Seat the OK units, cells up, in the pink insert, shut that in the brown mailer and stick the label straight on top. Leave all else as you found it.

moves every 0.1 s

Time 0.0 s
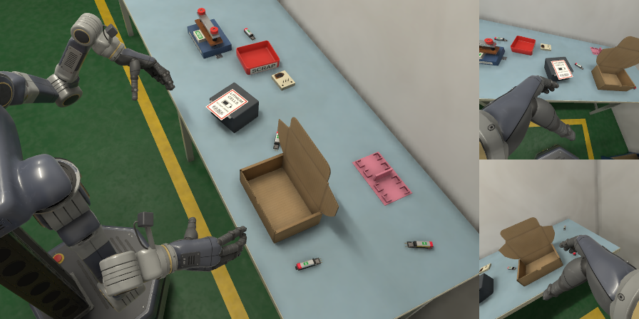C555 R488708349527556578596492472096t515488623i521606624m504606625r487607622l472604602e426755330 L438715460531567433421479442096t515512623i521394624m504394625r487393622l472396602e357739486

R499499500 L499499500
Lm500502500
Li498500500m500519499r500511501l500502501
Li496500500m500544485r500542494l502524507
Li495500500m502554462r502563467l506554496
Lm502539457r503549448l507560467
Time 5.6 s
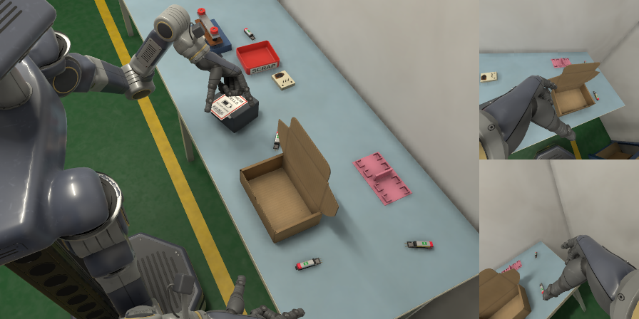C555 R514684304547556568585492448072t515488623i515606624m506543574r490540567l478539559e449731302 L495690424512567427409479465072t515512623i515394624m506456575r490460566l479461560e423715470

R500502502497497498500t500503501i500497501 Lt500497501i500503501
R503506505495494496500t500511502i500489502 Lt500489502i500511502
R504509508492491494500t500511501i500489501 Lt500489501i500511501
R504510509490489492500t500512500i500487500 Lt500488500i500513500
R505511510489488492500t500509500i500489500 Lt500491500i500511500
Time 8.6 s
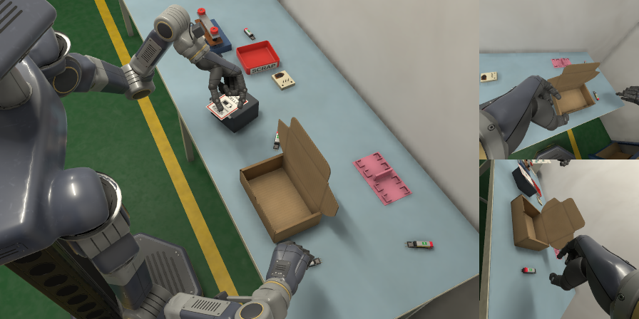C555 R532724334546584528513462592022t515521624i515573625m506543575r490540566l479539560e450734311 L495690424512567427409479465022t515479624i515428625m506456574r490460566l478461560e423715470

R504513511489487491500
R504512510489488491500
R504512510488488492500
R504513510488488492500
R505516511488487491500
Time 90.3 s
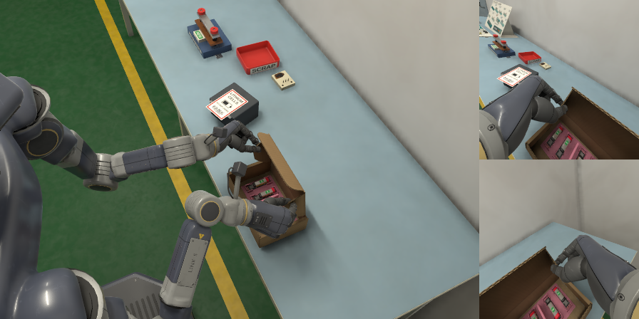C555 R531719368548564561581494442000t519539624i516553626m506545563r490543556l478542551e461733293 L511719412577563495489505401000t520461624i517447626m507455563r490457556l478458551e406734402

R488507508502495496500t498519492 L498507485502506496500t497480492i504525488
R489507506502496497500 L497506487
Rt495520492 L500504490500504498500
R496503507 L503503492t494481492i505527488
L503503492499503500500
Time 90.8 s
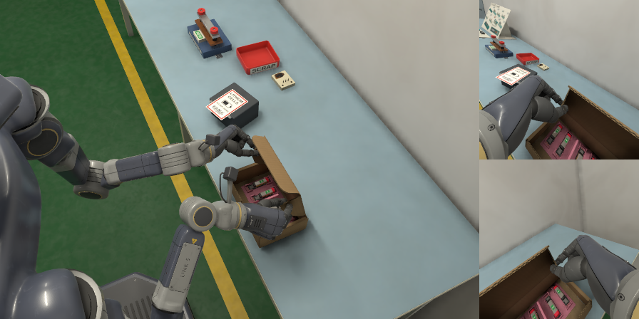C555 R528720369550560562582491444000t521538624i516554626m506545563r490543556l478542551e456735291 L510720410580560495487509401000t521462624i516445626m507455563r490457556l478458551e401736397

hold
Rt494520491
R495503507501496500500 L502504493499504500500t492481492i505528487
R492508505502495498500t493520491i505474487 L499509491500505497500
R488514504504495495500 L495515490502506495500
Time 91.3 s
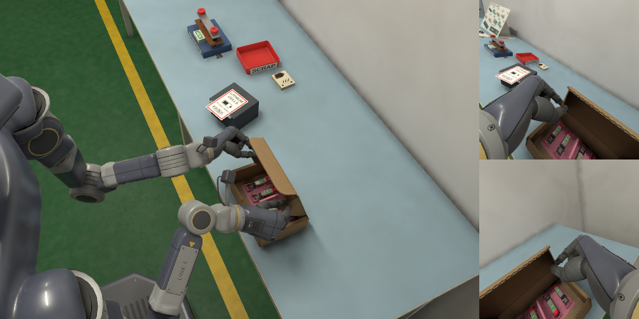C555 R527722368551558564582489444000t520538624i516554626m506545563r490543556l478542551e454736290 L509721410582557494486510401000t520462624i516445626m507455563r490457556l478458551e398736395

R485519503504494493500 L493520489503506493500
R485521503504494492500 L493522489503506492500
R489523503504494492500t493520491i505473487 L496524491503506492500t492480491
R492524504504495493500 L498525493503505492500
R494522504503495494500 L499523494503504493500
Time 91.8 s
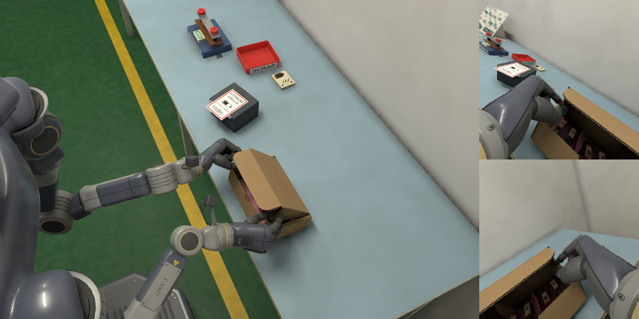C555 R523731366557544570582480446000t518537624i516554626m506545563r490543556l478542551e434737283 L504731408589545494484520403000t518464625i516446626m507455563r490457556l478458551e382736373

R494518504502495495500 L500519494502504495500e490494476
R495512505 L501513494e496496485
R496507505501497499500 L502508494500503499500e498499495
R496504506500497500500t494522491 Lt493478491i505528486
hold
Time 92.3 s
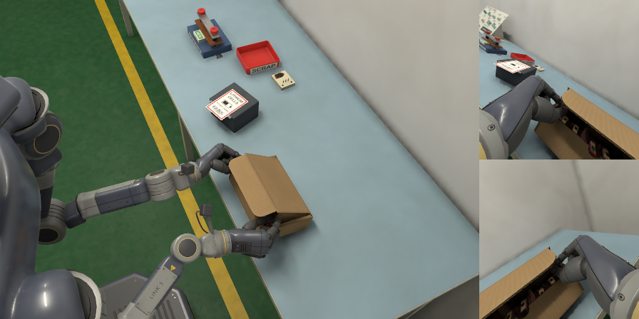C555 R522734366558540571582477447000t517537624i516554626m506545563r490543556l478542551e428737281 L503734408591541494484522404000t518464625i516446626m507455563r490457556l478458551e379734366

hold
R495503505 L501505493
R492504504 L498505492
R490504503 L497505492500502501500
R490504503 L497505492
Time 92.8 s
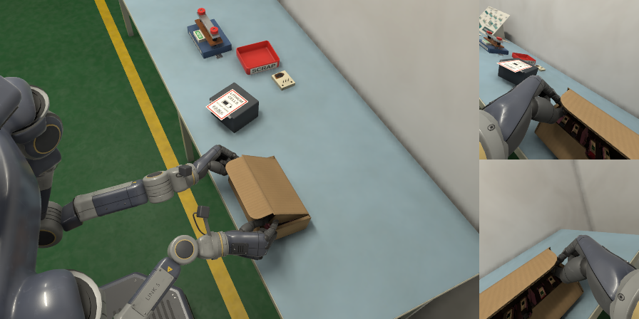C555 R521735365558541571582477447000t517536624i516554626m506545563r490543556l478542551e425736281 L502735407591541495484522404000t517464625i516447626m507455563r490457556l478458551e377733363

R490504503 L497506492t492477490
R491504503500498501500 L497505492
Rt494522491i505472487
R496502505
L503503494
hold
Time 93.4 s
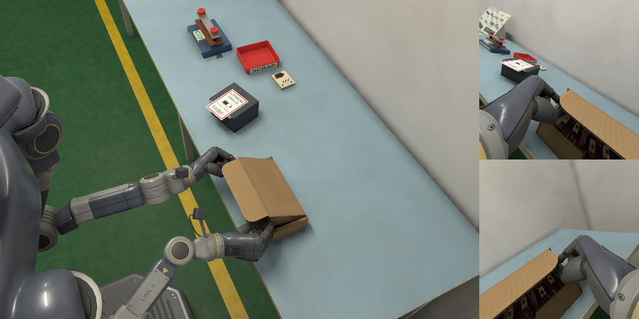C555 R518736364558540571581478446000t516536625i516554626m506545563r490543556l478542551e423736280 L500736407591541495484522404000t516464625i516446626m507455563r490457556l478458551e376732360

Rt495517494i504479491
R496501505t498506498i501493497
Rt500499500i500501500
R496501504t500498500i500501500
R497501502499497501500t499497500i500501500
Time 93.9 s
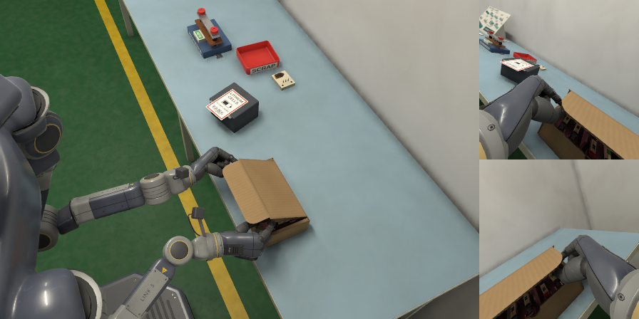C555 R518736365557541571582478447004t518534625i515560627m507545563r490543556l478542551e422736280 L500736406591541494484522404000t514464624i516447626m507455563r490457556l478458551e376732360

R498500499497494501500t498496500i500501499 L502502494
R497499497496490501500t498488499i500509497m500501503r500500503l500498504
R495498495494487502500t497479498i500518496m500499504r500499504l500499503
R495496492492484502500t499481499i501522496m500499508r500498507l501498506
R495493491492484503500t500491500i501518497m500500506r500499504l501499504
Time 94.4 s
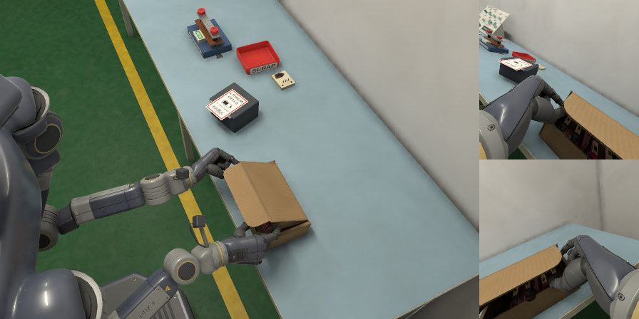C555 R515735362539551577592477469036t515513624i515583623m507544569r490541562l479539556e416734278 L500736406591541494483522404000t513464624i517447626m507455563r490457556l478458551e376732360

R495492491493484504500t500499501m500500506r500501503l500500503 Lt497479491
R499495488493485505500i501503500r500500502l500500502
R504497483494487505500i500496502
R508497485497488508500t500501500i499492503
R514497491500490513500r500499501l501500501
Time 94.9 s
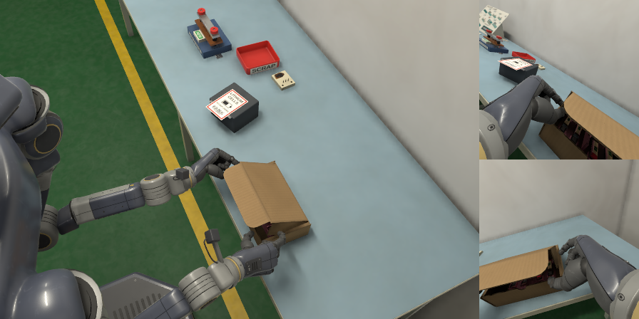C555 R516733355516560578598485492036t515513625i515585624m507544574r490541564l478539559e420735277 L500736405591541493483522404000t513464624i517448626m507455563r490457556l478458551e376732360

R518498496503492516500i499495502
R519499499504494518500i500498501r500499501l500500501
R519499500504495519500r500500501
R520499500504495518500
R519500500504495518500
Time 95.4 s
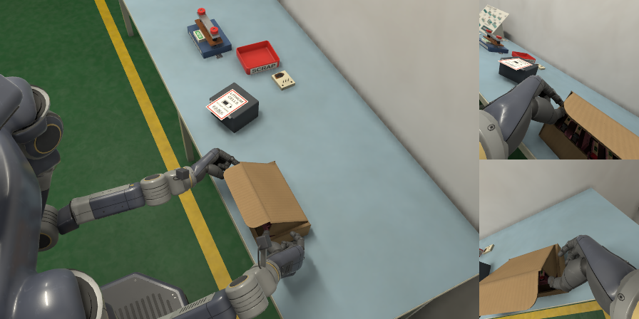C555 R527733355484554583598521506033t515514625i515580626m507544574r490540566l478539560e440738289 L500736405591541493483522404000t514464624i517448626m507455563r490457556l478458551e376732360

R519500500504495518500
R519500500504495518500
R519500499504495518500
R519500500503495518500 Lt498478491i504526487
R519501500503495518500
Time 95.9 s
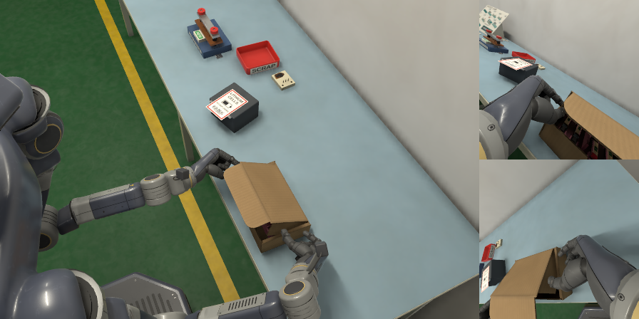C555 R535732355462539584586549516033t515514625i515580626m507544574r490540566l478539560e462733296 L500736405591541493483522404000t514464624i517448626m507455563r490457556l478458551e376732360

R519501501504495517500
R519502502504495517500
R518505507504495517500
R517510517503496516500
R513514524502497512500
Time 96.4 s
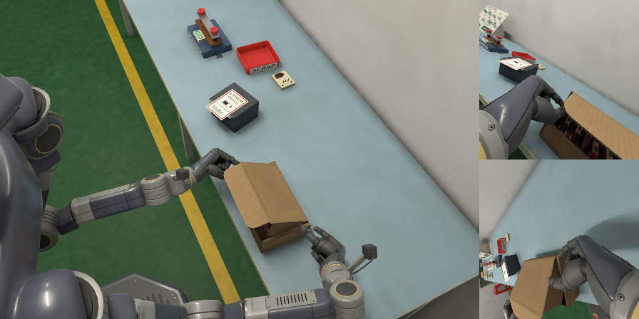C555 R546735361443516581562573529033t515514625i515580626m507544574r490540566l478539560e480722300 L500736405591541493483522404000t514464624i517448626m507455563r490457556l478458551e376732360

R506515525501499506500
R500512520 Lt498477491i504525488
R499506511
R499502504
hold
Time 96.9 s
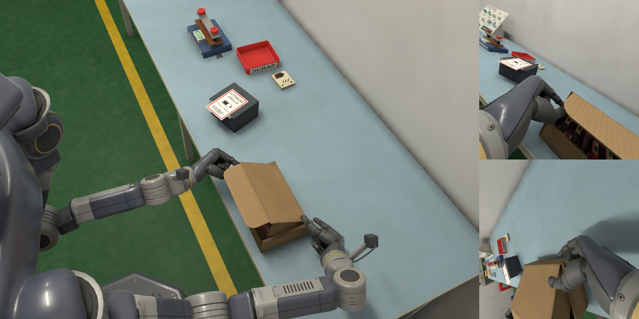C555 R547739368442513581559575530033t515514625i515580626m507544574r490540566l478539560e483719304 L500736405591541493483522404000t514464624i517448626m507455563r490457556l478458551e376732360

R499500500
hold
hold
R492501503499502498500
R485503506498504497500
R485503505500502495500
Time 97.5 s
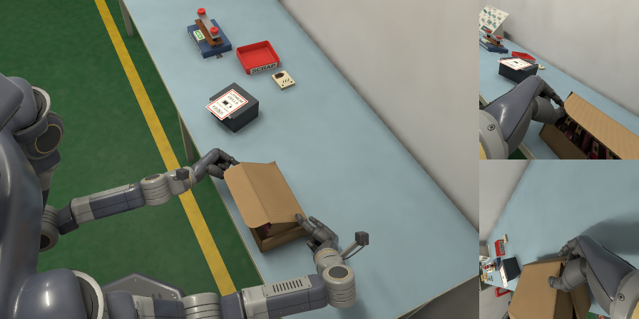C555 R543740370446517582563573526033t515514625i515580626m507544574r490540566l478539560e479723304 L500736405591541493483522404000t514464624i517448626m507455563r490457556l478458551e376732360

R490501502502501494500
R495500500502500496500
R497500500
Lt500477491
hold
Rt498499500
hold
Rt497499500 Lt499483494i503519492
L499501498t499494498i501507498
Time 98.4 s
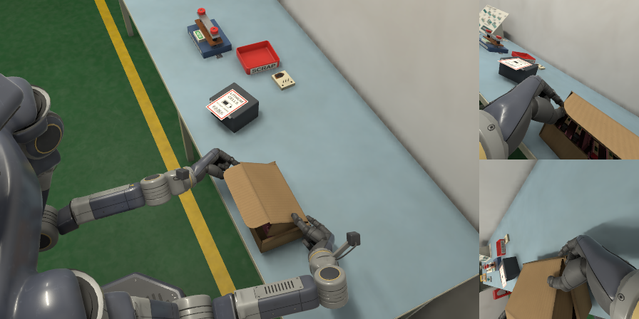C555 R542741370447518583566570528033t516514625i515580626m507544574r490540566l478539560e475725303 L500736405591541493483522404000t514464624i517448626m507455563r490457556l478458551e376732360

Rt497499499 Lt500501500i499500500
L499500498t499502500i499498500
Rt497499500 L499499498t500503500i500497500
L498498497501504501500t500504500i500496500
Rt496500500 L497498497503508503500t500511499i498483499m500501505r500500503l500502504
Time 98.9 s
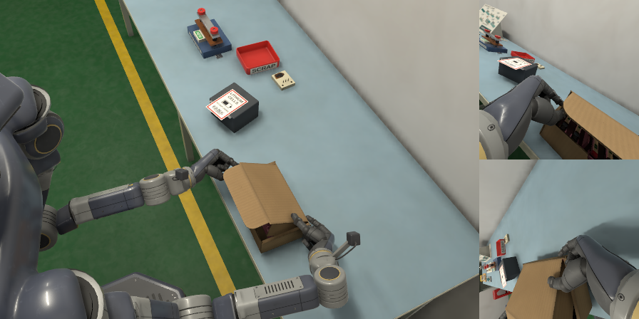C555 R542741370447518583566570528034t515513624i515580626m507544574r490540566l478539560e475725303 L500736405590542491480522405003t515469625i517446626m507455563r490457556l478458551e375732360

L494496498504512505500t500519499i498470497m500502507r500501504l500501503
L493494498503514506500t500521500i499461493m500501508r500502507l501502506
L492493499502515507500t500512500i500481498
L492494501502516508500i500498501m499499504r500499503l500500503
L490494507502515508500i500507503r500500502l500500502
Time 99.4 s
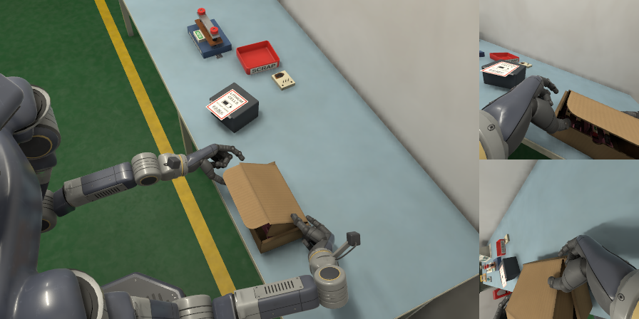C555 R542740370447518583566570528033t515513624i515580626m507544574r490540566l478539560e475725303 L496734403580554472454523414041t515490624i515411624m506457572r490459564l479461557e370734373

L487494513502515508500i500505502m500500502
L483491504507514506500
Rt497501500 L479486490513511503500r500501501l501500501
L477485480516508501500
L478485476517507499500r500500501
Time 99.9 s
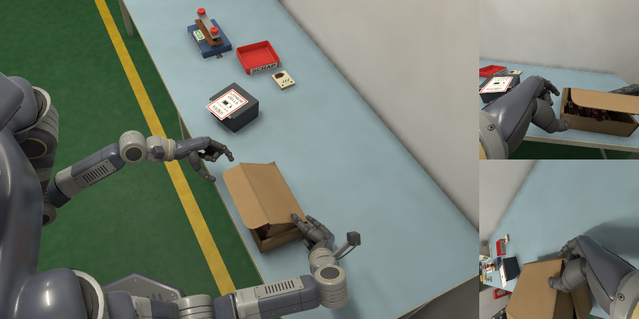C555 R542741370447518583566570528034t515513624i515580626m507544574r490540566l478539560e475725303 L486729402567566466434531431038t515490624i515416626m506457574r490460566l479461559e366732375

L483485473517507499500
Rt497501500 L489486472517506499500
L500486469517506499500
L512486466516507499500
L523485464517507499500
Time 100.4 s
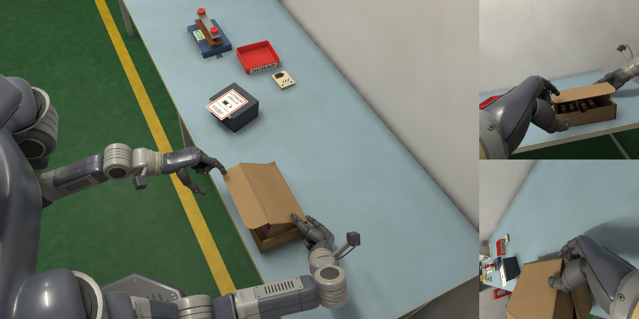C555 R542740370447518583566570528033t515514625i515580626m507544574r490540566l478539560e475725303 L484722386565574480428551453038t515490624i515416626m506457574r490460566l479461560e361730376

L529486463517507499500
L530486462517507499500
L530485462517507499500
L530485462517507499500
L530486463517506498500
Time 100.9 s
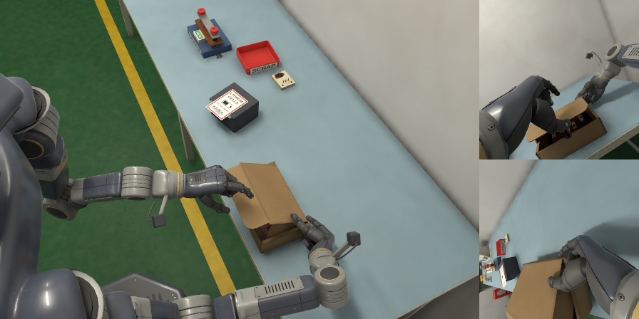C555 R542741370447518583566570528033t515513625i515580626m507544574r490540566l478539560e475725303 L501714366564577497424563482038t515490624i515416626m506457574r490460566l479461560e387737384

Rt497502499 L526492472513505499500
L521501485508503499500
L514504495504502499500
L506502499
L501501500
